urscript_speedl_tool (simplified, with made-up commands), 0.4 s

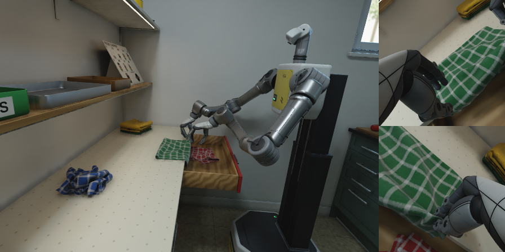R 19 470 1432, 18 98 0, -98 18 0, 0, tips 16 39 136, 26 53 135, 6 55 137, -11 52 131. L 72 410 1176, -17 98 4, 96 18 -21, 35, tips 14 -25 134, 25 -76 136, 7 -76 135, -11 -77 131. Base. Camera 1313, 2 26 97, 100 -7 0

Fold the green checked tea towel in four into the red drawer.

right: speedl(in_tool([-0.003, -0.019, 0.014, 0.12, 0.02, 0.09]), a=5)
right: rq_move(255)
right: set_thumb([0.000, 0.000, 0.000])
right: set_index([0.000, 0.000, 0.000])
right: set_middle([0.000, 0.000, 0.000])
right: set_ring([0.000, 0.000, 0.000])
left: speedl(in_tool([0.000, 0.000, 0.000, 0.00, 0.00, 0.00]), a=5)
left: rq_move(170)
left: set_thumb([0.000, 0.000, 0.000])
left: set_index([0.000, 0.000, 0.000])
left: set_middle([0.000, 0.000, 0.000])
left: set_ring([0.000, 0.000, 0.000])
set_base([0.000, 0.000, 0.000])
